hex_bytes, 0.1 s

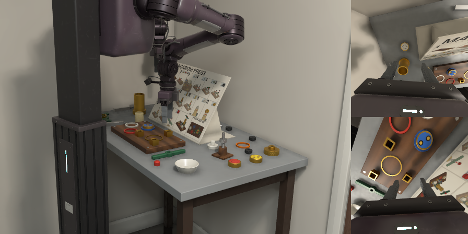R -25 533 1760, 0 100 1, 29 -1 96, 58. L -76 415 2148, 0 100 0, 29 0 -96, 66. Base. Camera 630, 0 29 96, 100 -2 0

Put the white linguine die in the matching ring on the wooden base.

78B7C480C80080080079B8197B78BD7FF7FD929678800800800
